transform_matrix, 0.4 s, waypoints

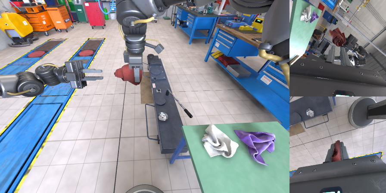R 531 33 1226, 0 0 -100, -100 0 0, 15. L 530 194 1241, 1 -100 0, 37 0 93, 17. Base. Head 0 45. Camera 132 1 1508, 71 0 -71, 0 -100 0
right matrix: 0.000 -1.000 -0.001 0.531 -1.000 0.000 0.003 0.033 -0.003 0.001 -1.000 1.226; gripper: 0.015
left matrix: 0.928 0.373 0.005 0.530 0.005 0.002 -1.000 0.194 -0.373 0.928 0.000 1.241; gripper: 0.017
base: 0.000 0.000 0.000
head: 0.000 0.785

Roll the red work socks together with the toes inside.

right matrix: 0.001 -1.000 -0.001 0.531 -1.000 -0.001 0.004 0.031 -0.004 0.001 -1.000 1.225; gripper: 0.013
left matrix: 0.928 0.373 -0.003 0.530 -0.003 -0.001 -1.000 0.192 -0.373 0.928 0.000 1.241
base: 0.011 -0.001 -0.170
